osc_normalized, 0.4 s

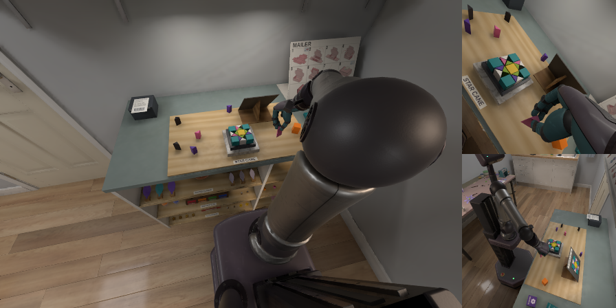R 427 -152 960, -11 -6 -99, 93 36 -13, 4, tips 15 36 124, 23 55 125, 7 55 125, -10 40 59, -21 39 54. Base. Head -12 54. Camera 12 138 1418, 57 -12 -81, -20 -98 0

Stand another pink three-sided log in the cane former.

[0.056, 0.329, 0.006, -0.083, 0.084, 0.785, 1.00, 0.000, 0.000, 0.000, 0.000, 0.000, 0.000, 0.000, 0.000, 0.000, -0.005, 0.010, -0.014, -0.004, 0.012, -0.011, 0.000, 0.000, 0.000, 0.000, 0.000]
